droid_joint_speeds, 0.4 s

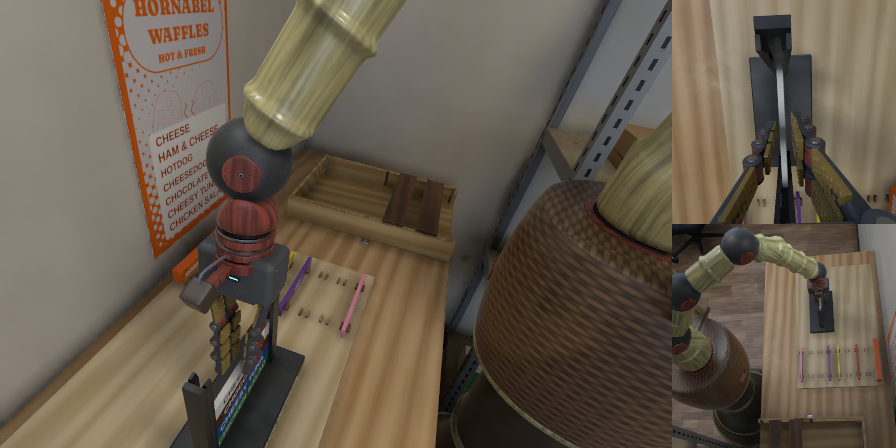R joints -46 34 31 85 13 26 107, 436 456 139, -3 11 -99, 96 29 0, 19. Torso joints 415. Camera 210 656 574, 40 -72 -57, -82 -56 13

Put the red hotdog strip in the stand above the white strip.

[0.07, -0.31, -0.12, 0.14, -0.10, 0.30, 0.04, 0.86, 0.000]
